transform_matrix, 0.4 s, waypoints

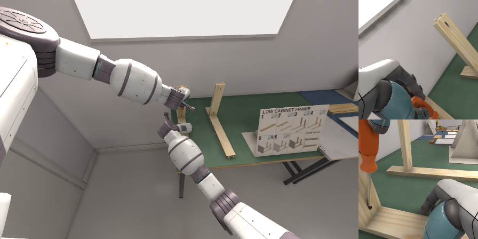R 723 -4 820, 53 9 -84, 15 -99 -1, 34, tips 21 20 153, 21 94 154, 9 56 79. L 771 8 1021, 38 8 -92, -88 33 -33, 9, tips 29 -44 152, 34 -79 155, 8 -68 152. Base. Head 2 46. Camera 125 5 1537, 70 2 -72, 4 -100 0
right matrix: 0.832 0.154 0.533 0.723 0.124 -0.988 0.093 -0.004 0.541 -0.012 -0.841 0.820; gripper: 0.034; thumb: 0.021 0.020 0.153; index: 0.021 0.094 0.154; middle: 0.009 0.056 0.079
left matrix: -0.276 -0.885 0.375 0.771 -0.941 0.329 0.083 0.008 -0.197 -0.330 -0.923 1.021; gripper: 0.009; thumb: 0.029 -0.044 0.152; index: 0.034 -0.079 0.155; middle: 0.008 -0.068 0.152
base: 0.000 0.000 0.000
head: 0.036 0.802

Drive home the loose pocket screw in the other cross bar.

right matrix: 0.833 0.154 0.532 0.723 0.123 -0.988 0.093 -0.005 0.540 -0.012 -0.842 0.820; gripper: 0.019; thumb: 0.023 0.049 0.147; index: 0.026 0.065 0.148
left matrix: -0.233 -0.900 0.369 0.772 -0.957 0.280 0.079 0.008 -0.174 -0.334 -0.926 1.017; gripper: 0.000; thumb: 0.025 -0.068 0.142; index: 0.031 -0.061 0.149; middle: 0.008 -0.061 0.149
